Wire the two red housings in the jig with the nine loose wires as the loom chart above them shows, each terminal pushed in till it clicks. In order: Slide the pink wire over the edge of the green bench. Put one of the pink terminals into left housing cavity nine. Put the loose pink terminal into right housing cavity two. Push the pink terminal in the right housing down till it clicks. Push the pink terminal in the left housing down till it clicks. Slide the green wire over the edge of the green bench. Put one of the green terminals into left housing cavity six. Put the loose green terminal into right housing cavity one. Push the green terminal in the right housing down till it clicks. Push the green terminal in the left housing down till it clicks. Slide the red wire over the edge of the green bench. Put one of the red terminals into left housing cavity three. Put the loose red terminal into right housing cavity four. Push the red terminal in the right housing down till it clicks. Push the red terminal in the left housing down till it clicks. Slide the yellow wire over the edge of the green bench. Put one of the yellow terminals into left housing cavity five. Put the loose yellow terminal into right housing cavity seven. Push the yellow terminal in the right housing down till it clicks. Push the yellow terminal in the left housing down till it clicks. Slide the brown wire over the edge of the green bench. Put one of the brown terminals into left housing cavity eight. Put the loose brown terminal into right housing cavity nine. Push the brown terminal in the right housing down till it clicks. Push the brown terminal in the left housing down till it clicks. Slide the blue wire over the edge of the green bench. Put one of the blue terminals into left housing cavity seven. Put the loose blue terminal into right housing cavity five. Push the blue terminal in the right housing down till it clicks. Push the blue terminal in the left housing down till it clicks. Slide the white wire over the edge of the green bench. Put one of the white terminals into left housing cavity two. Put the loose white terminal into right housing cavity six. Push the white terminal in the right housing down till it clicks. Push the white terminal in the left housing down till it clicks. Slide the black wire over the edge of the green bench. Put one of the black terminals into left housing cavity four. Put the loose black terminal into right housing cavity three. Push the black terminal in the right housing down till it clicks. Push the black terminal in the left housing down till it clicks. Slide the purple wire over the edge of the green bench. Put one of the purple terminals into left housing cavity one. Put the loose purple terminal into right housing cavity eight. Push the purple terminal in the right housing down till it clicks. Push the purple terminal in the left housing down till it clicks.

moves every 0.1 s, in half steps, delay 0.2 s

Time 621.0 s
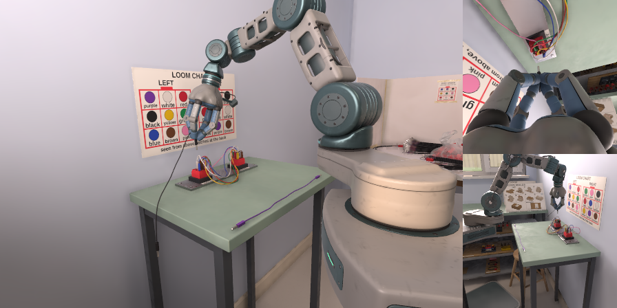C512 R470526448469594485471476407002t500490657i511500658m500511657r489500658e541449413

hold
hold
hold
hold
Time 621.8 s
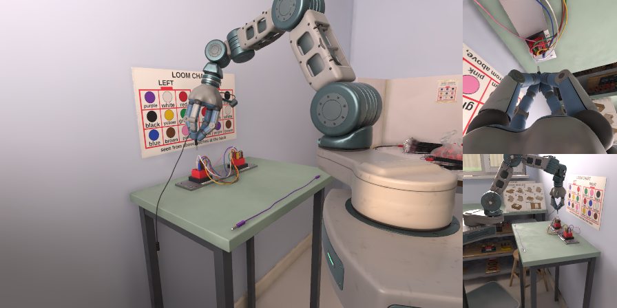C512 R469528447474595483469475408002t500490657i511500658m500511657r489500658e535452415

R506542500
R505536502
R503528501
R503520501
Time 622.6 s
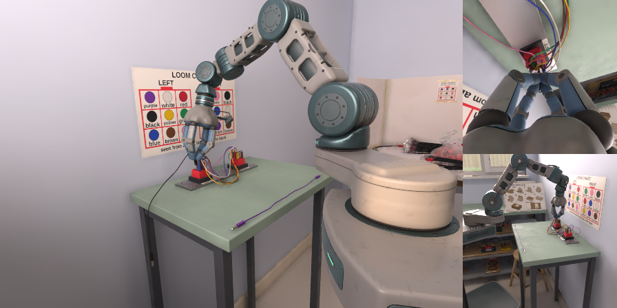C512 R468543447479596482467475409002t500490657i511500658m500511657r489500658e532454417

hold
hold
hold
hold
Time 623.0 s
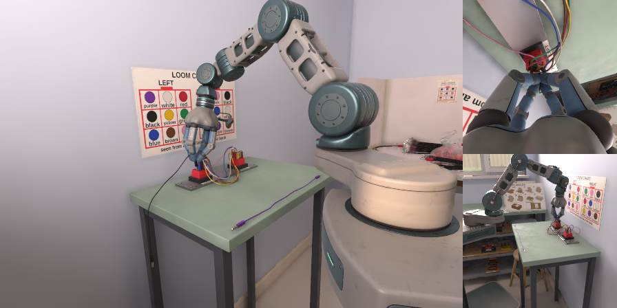C512 R468543447479596482467475409002t500490657i511500658m500511657r489500658e532454417

hold
hold
hold
hold
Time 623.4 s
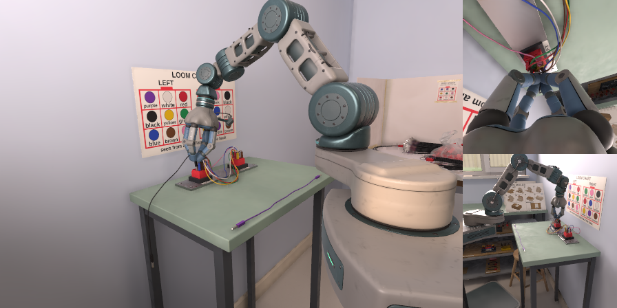C512 R468543447479596482467475409002t500490657i511500658m500511657r489500658e532454417

R502506499
R504510500
R505514502
R505518502t500504498m500493496
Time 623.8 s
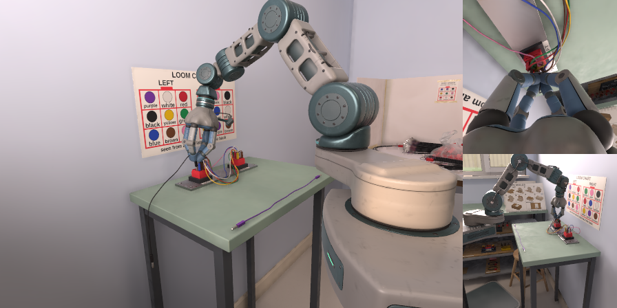C512 R469544447479596482467475409002t500491657i511500658m500511657r489500658e532454418

Rt500499499i497500497m500497497r504500497
Rt500490501i507500500m500506499r494500499
R503510501t500485502i513500501m500511500r488500500
R503506501t500484503i515500502m500511501r488500500
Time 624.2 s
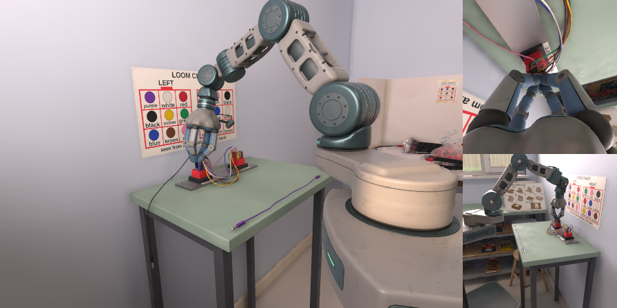C512 R469545447478596482468475409002t500492655i509500656m500512657r489500658e532454418

R503504503t500483504i517500504
Rt500482505i517500505
R507504506t500482506i518500506m500501500r499500500
Rt500481507i519500506
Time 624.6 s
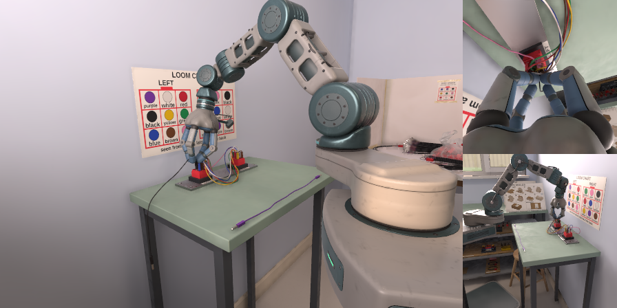C512 R468545446478596482468475408019t500486653i515500653m500523658r477500657e532454418

Rt500480507i520500507
Rt500478507i522500507
Rt500477508i523500507
Rt500476508i524500507
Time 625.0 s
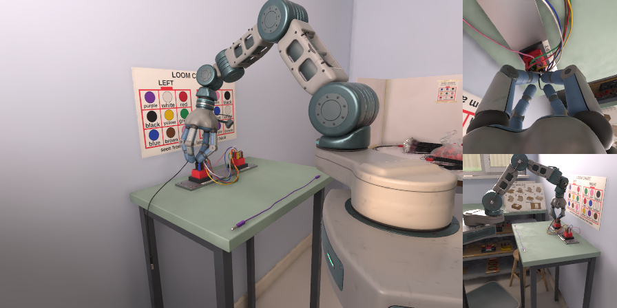C512 R468544446478596482468475408022t500483654i516500654m500524658r476500657e532454418

Rt500475508i525500508
Rt500474508i526500508
Rt500473508i528500508
Rt500472508i528500508
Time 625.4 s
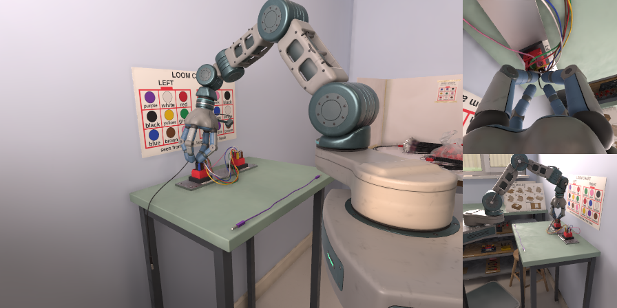C512 R468544446478596482468475408022t500482654i518500654m500524658r476500657e532454418

R510510509t500472508i528500507
Rt500471508i528500507
Rt500470508i529500507
Rt500469508
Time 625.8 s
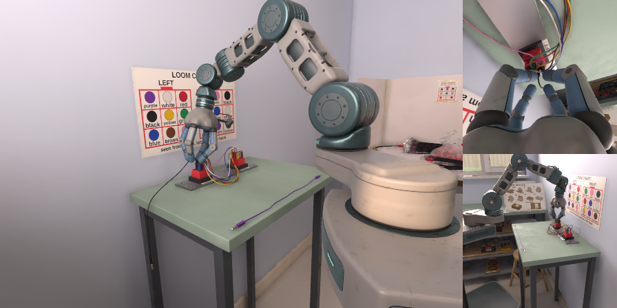C512 R468544446478596482469475408024t500480656i520500656m500524658r476500657e532454417

Ri529500507
Rt500468507i525500505
Rt500469507i492500498
Rt500468507i479500496
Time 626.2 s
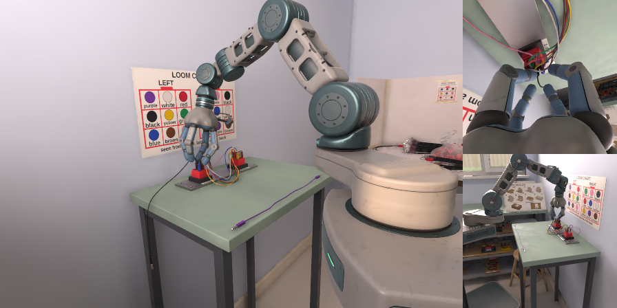C512 R468543446478596482469475408026t500479657i545500663m500524658r476500657e532454417

R511500513i478500495
R512480515t500468507i486500496
R509456514500506500500e516494498
R505434509503512501500t500479503
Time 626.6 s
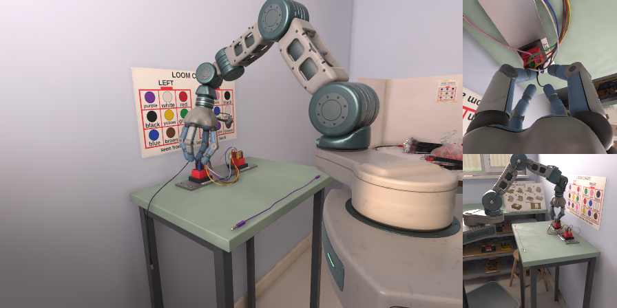C512 R468542445479596481469475408034t500471660i528500659m500524658r476500657e533454417

R498438484504530505500t500488501
R481460447505550507500t500512497
R469480428505562509500t500524495
R471492428508566510500t500524495
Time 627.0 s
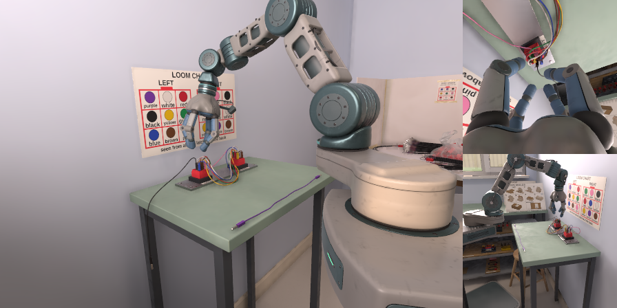C512 R467531442472595488450475417053t500452663i524500657m500524658r476500657e539448409

R472500431508568510500t500515496
R471504432507568508500
R467508433507566508500
R464512437507566506500
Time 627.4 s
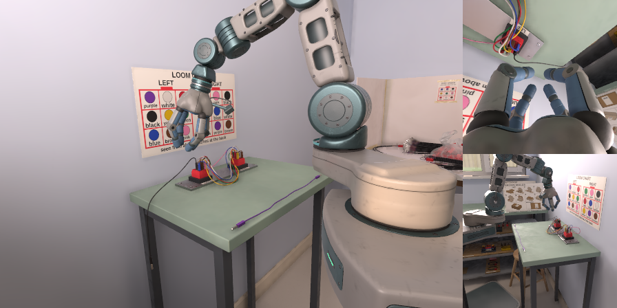C512 R461530429465593507421474445029t500475658i524500657m500524658r476500657e544442392

R461518440507568506500
R457524441506568504500
R454528445505568502500
R452532445505568502500
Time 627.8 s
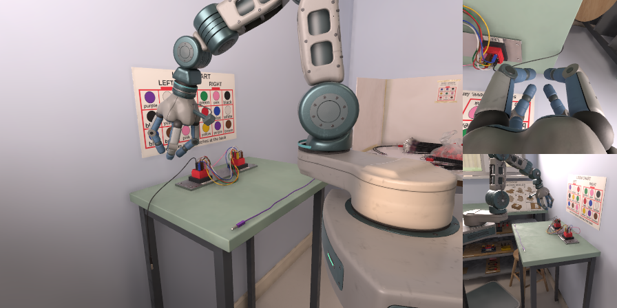C512 R453533416468591528405471488028t500476658i524500657m500524658r476500657e534441383

R453538447505570502500e383526447
R454542451507570502500
R456552455507568502500
R457564458507566502500
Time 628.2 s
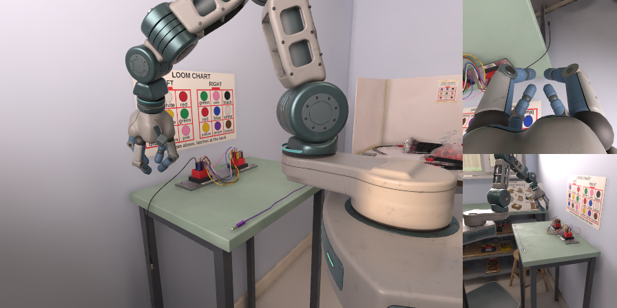C512 R444540405486589543412469535028t500476658i524500657m500524658r476500657e509447371

R463580469505562502500
R470590481505558502500
R479596491504550500500
R483598495504542500500
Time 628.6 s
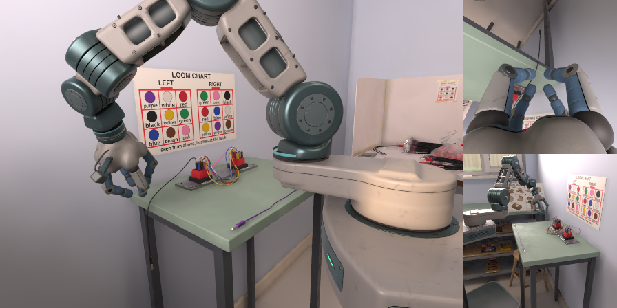C512 R436555397508587548438466571028t500476658i524500657m500524658r476500657e484461361

R487598500504538500500
R490596502504536499500
R492578503502530499500
R494554502501520502500
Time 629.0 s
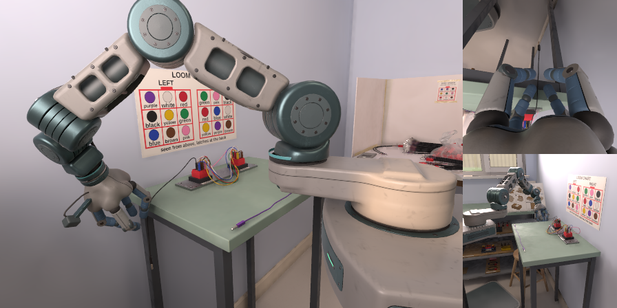C512 R433579396526585546467463587028t500476658i524500657m500524658r476500657e468481358

R496528501501510502500
hold
hold
hold
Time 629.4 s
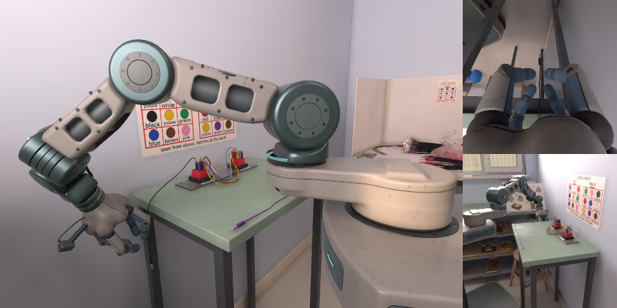C512 R432586396531585544476462590028t500476658i524500657m500524658r476500657e464489358

hold
hold
R501514502
R502528506502500499500
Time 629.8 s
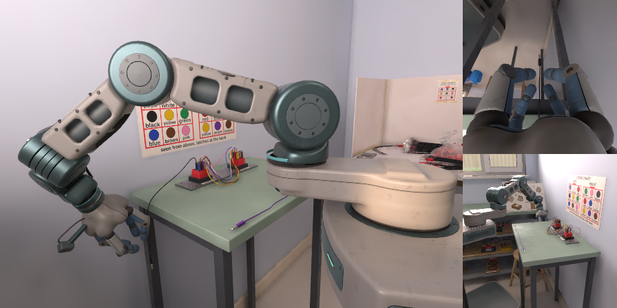C512 R432586396530585544476462590028t500476658i524500657m500524658r476500657e464489358

R503544509
R503552509503498497500
R507552512
R509546514502500499500
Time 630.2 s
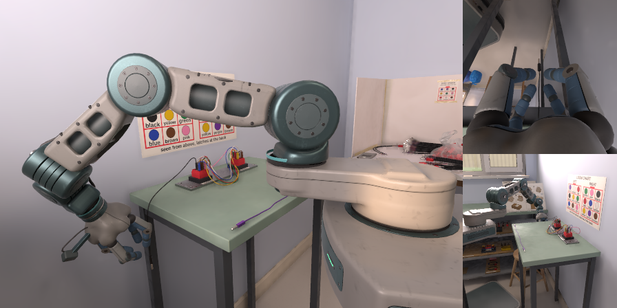C512 R433595398531584545475461589028t500476658i524500657m500524658r476500657e462496358

R513530519
R516518520t500505500i495500500m500495500r505500500
R514508516
R510504511t500505500i495500500m500495500r505500500
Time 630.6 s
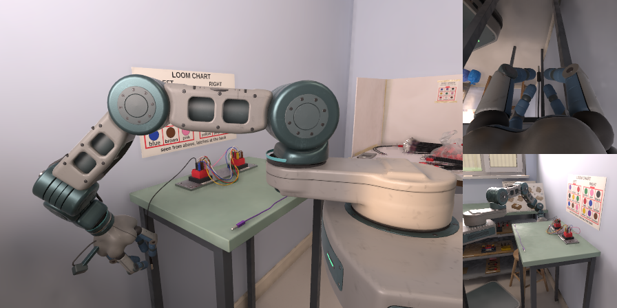C512 R436602402532583546475461589024t500479658i522500657m500522658r478500657e462500361

Rt500505500i495500500m500495500r505500500
Rt500505500i495500500m500495500r505500500
Rt500505500i495500500m500495500r505500500
Rt500505500i495500500m500495500r505500500
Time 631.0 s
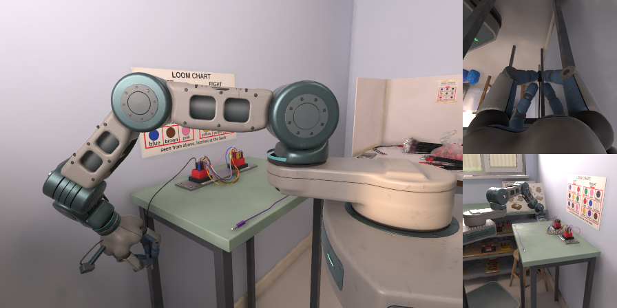C512 R436602403532583546475461589014t500484658i517500657m500517658r483500657e462499362

Rt500505500i495500500m500495500r505500500
Rt500505500i495500500m500494500r505500500
Rt500506500i495500500m500494500r506500500
Rt500507499i494500499m500493499r507500499
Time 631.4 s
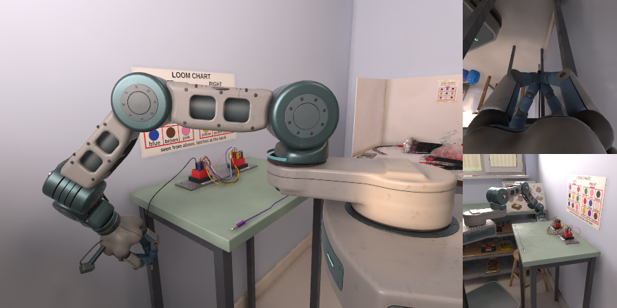C512 R436602403532583546475461589004t500489659i512500658m500512659r487500659e462499362

Rt500508499i492500499m500491499r508500499
Rt500509498i491500499m500490498r510500498
Ri490500498m500490497r510500497
Rt500510495i489500495m500488494r512500494
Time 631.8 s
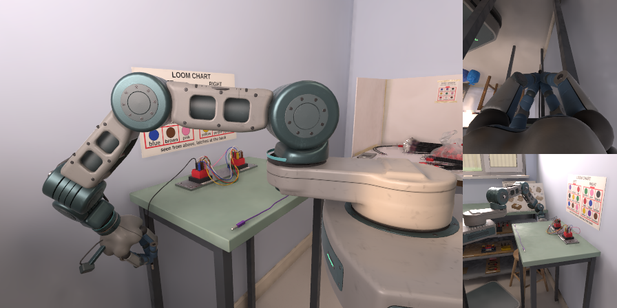C512 R436602403532583546475461589002t500490661i512500661m500511661r488500661e462499362

Rt500517491i479500488m500478488r522500488
Rt500523486i470500480m500468479r532500480
Rt500520488i474500483m500471482r529500482
R496490495t500515491i480500488m500477487r522500487
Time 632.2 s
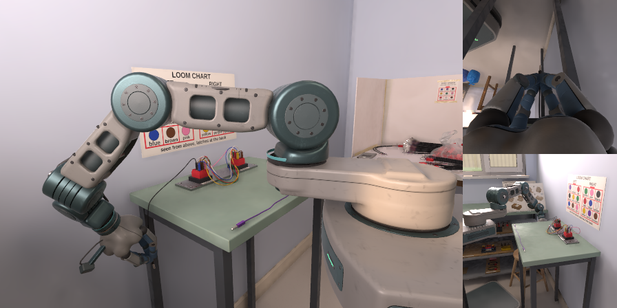C512 R436602403532583546475461589000t500493660i509500660m500510661r489500661e462499362

R490476489t500511495i487500493m500484492r516500492
R487452483500496500500
R489428483500492500500t500512494e515448490
R497404486500488500500t500513493i484500491m500482491r518500491e528426494
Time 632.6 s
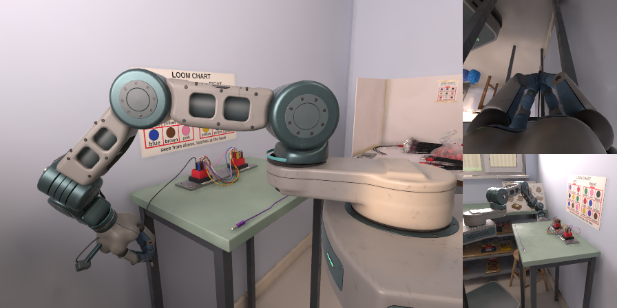C512 R435597401531583546474461588000t500492661i511500661m500510661r489500661e463496360

R504390492500484500500t500514493i482500491m500481490r519500490
R506386493498482501500t500515492i481500490m500479489r520500489
R509384495497482499500i480500489m500478488r522500488
R514384497497480499500t500512493i485500492m500483491r517500491
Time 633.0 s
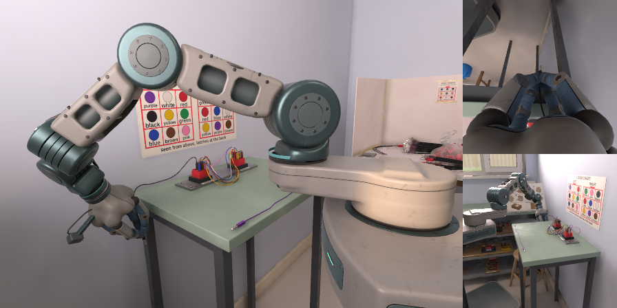C512 R434575399524584549465461585000t500492661i511500661m500510661r489500661e470477359

R519386499497478499500
R537390508497472499500t500512494
R556398518497464499500t500513494i484500492m500482491r518500491
R578412531497454499500t500514493i482500491m500481490r519500490
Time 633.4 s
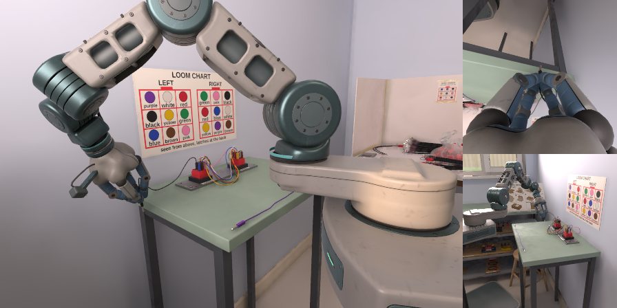C512 R440547399513585551447463576000t500491660i511500661m500510661r489500661e485458360

R593428538497448499500t500515492i481500490m500480489r520500489
R599438542497446497500t500516492i480500489m500478488r522500488
R601442544497446497500t500516491i479500488m500477487r523500487
R600446544497446497500t500514493i483500491m500481490r519500490
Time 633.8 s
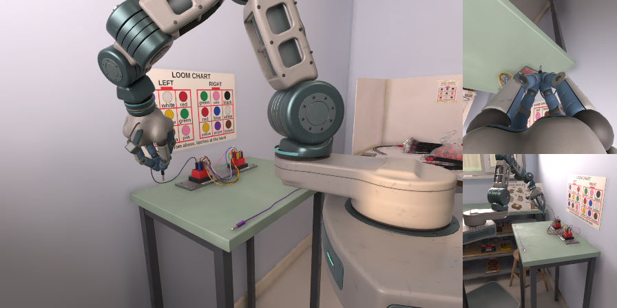C512 R457533406496586551424464555000t500492661i511500661m500510661r489500661e518443370

R599446542497446497500t500512494i485500492m500483492r516500492
R599446542497446497500e680518553
R598446545497446497500i484500492m500483491r517500491e674528538
R595448555494444496500t500513493i483500491m500482490r518500490e657530504
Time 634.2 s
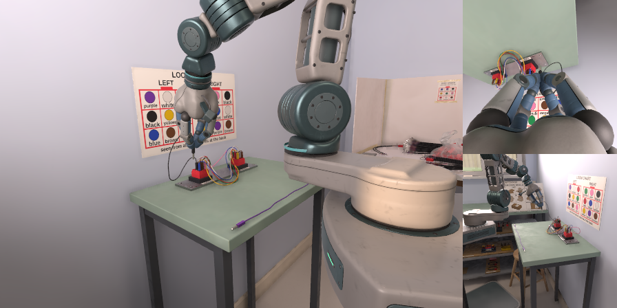C512 R478522415477587544408466520000t500492661i511500661m500510662r489500661e558442382

R591452560494444496500t500514492i482500490m500480489r520500489e626518466
R585458573496446495500t500515492i480500489m500479488r521500489
R577464587496446495500t500512494i485500492m500483491r517500491
R565476600496450495500t500513494i484500492
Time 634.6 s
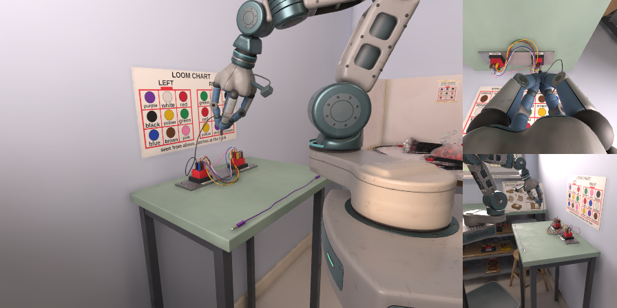C512 R499511430464589527408469477000t500492660i511500661m500510661r489500661e585446378

R551488609496454495500t500513493i483500491m500482490r518500490
R536502615496458495500t500514492i482500490m500481489r519500489
R522514618496464495500t500515492i480500489m500479488r521500489
R511520617498468494500t500512494i485500492m500483492r517500492
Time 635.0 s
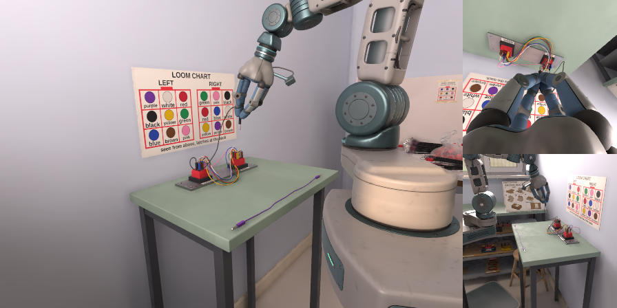C512 R509509449461591513417472451000t500492661i511500661m500510661r489500661e577441385

R502524616500470494500
R498526616500472494500i484500492m500483491r517500491
R493528613499472496500t500514493i483500491m500482490r518500490
R484532589500478496500i482500490m500480489r520500489
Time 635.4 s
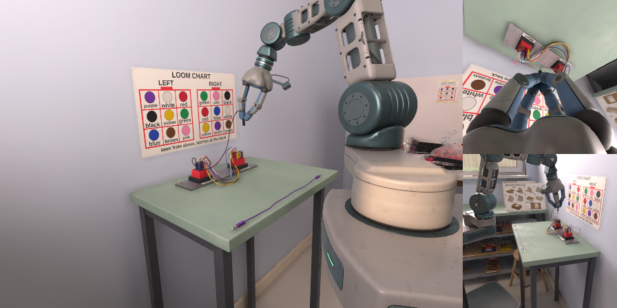C512 R510514474464593502430475434000t500492661i511500661m500510662r489500661e567447413

R470538558501488497500t500515492i480500489m500479488r521500488
R465530528t500516491i479500488m500478487r522500487
R471520513t500517491i478500488m500477487r523500487
R482510504t500513493i484500491m500483490r518500490
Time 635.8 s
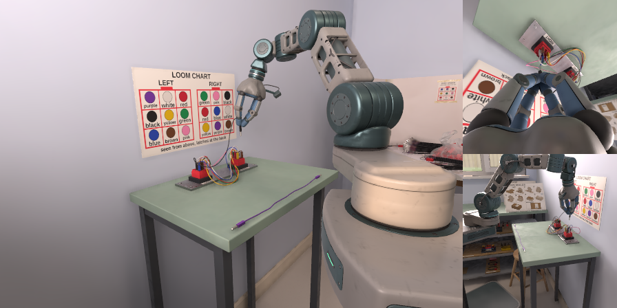C512 R505522488466594498437476426000t500492660i511500661m500510661r489500661e559458431

Rt500512494i485500492m500484491r516500492
R498498501500500500500
R498498501
hold
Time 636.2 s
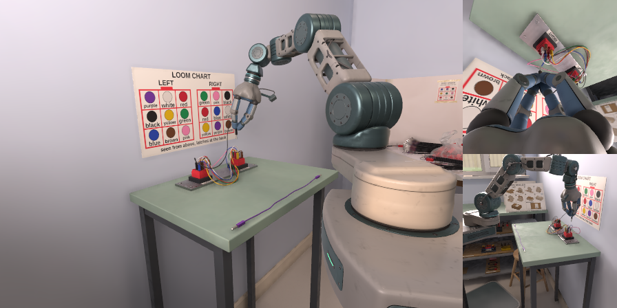C512 R504523489466594498437476426000t500492661i511500661m500510661r489500661e558459432

hold
hold
hold
hold
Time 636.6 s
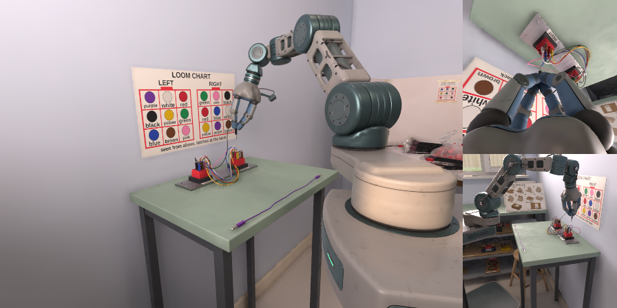C512 R504523489466594498437476426000t500492661i511500661m500510661r489500661e557459432

hold
hold
hold
hold
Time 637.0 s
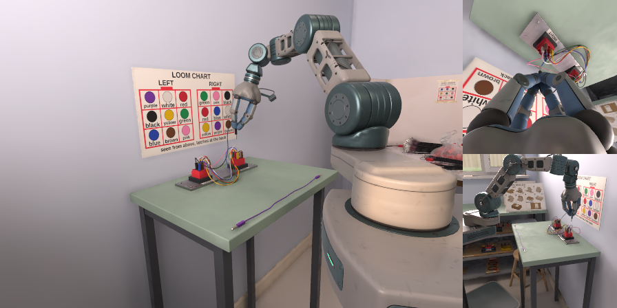C512 R504523489466594498437476426000t500492661i511500661m500510661r489500661e557459432

hold
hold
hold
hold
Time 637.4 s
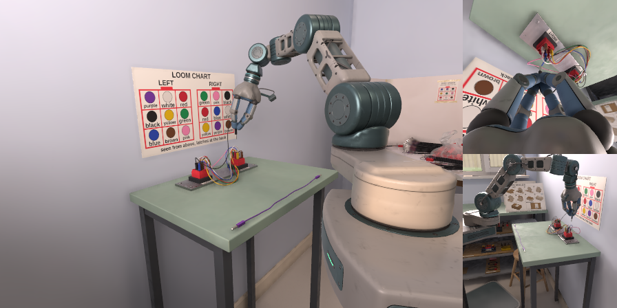C512 R504523489466594498437476426000t500492661i511500661m500510661r489500661e557459432

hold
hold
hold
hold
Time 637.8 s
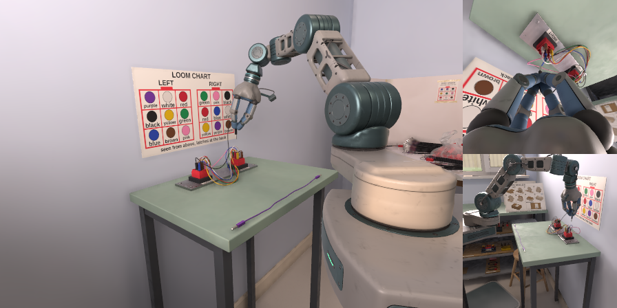C512 R504523489466594498437476426000t500492661i511500661m500510661r489500661e557459432

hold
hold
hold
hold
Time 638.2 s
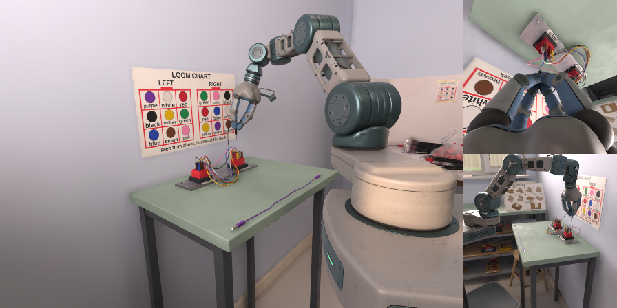C512 R504523489466594498437476426000t500492661i511500661m500510661r489500661e557459432

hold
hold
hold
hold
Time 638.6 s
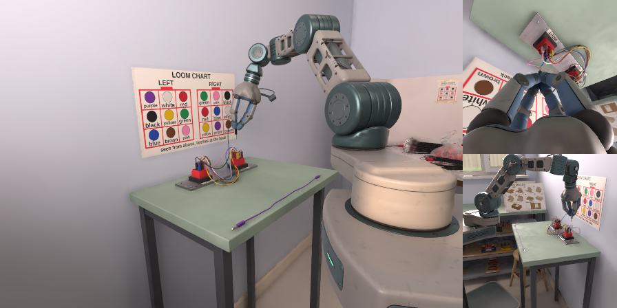C512 R504523489466594498437476426000t500492661i511500661m500510661r489500661e557459432

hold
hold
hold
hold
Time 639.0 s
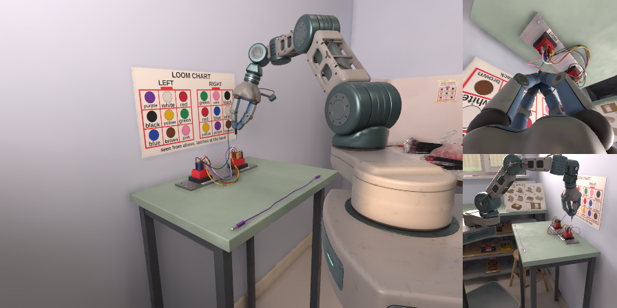C512 R504523489466594498437476426000t500492661i511500661m500510661r489500661e557459432

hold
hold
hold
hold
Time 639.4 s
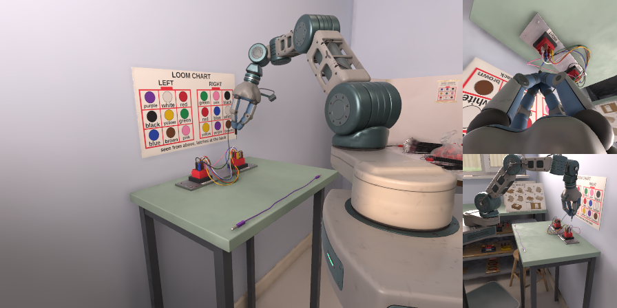C512 R504523489466594498437476426000t500492661i511500661m500510661r489500661e557459432

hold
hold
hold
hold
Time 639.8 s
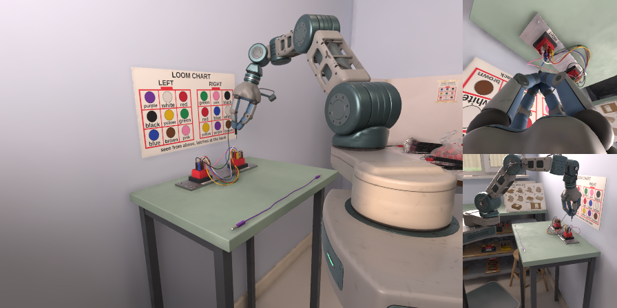C512 R504523489466594498437476426000t500492661i511500661m500510661r489500661e557459432

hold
R501526508493514498500
R503550514486524497500
R502560512489518498500
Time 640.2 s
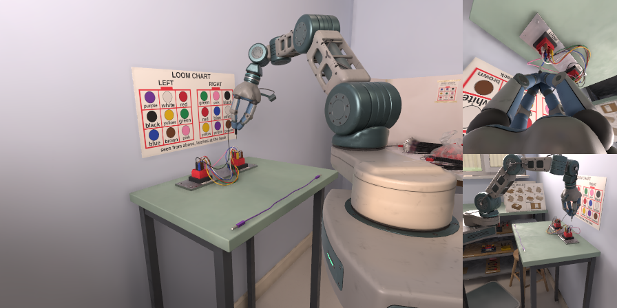C512 R504524489466594498434474429000t500492661i511500661m500510661r489500661e557459432

R500554504i484500492m500483491r517500491
R501544497e509506497
R500534496
R501526497
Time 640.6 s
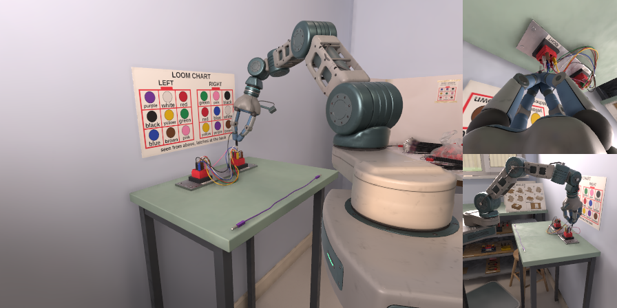C512 R504536490467594495429471436000t500492661i511500661m500510661r489500661e557462434

R499520498
R499518496
R499514498
R501508497
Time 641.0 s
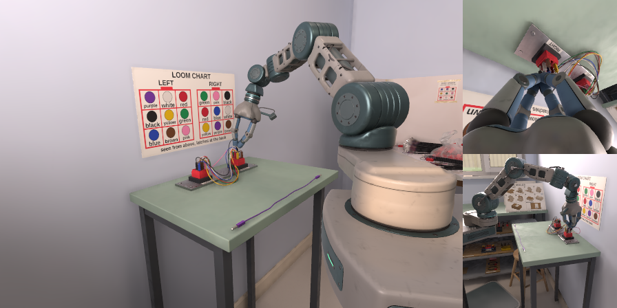C512 R504541490467594495429472436000t500492661i511500661m500510661r489500661e558463434

Rt500514493i483500491m500481490r519500490
R502502499t500514492i481500490m500480489r520500489
Rt500515492i480500489m500479488r521500488
Rt500512494i484500492m500483491r517500491
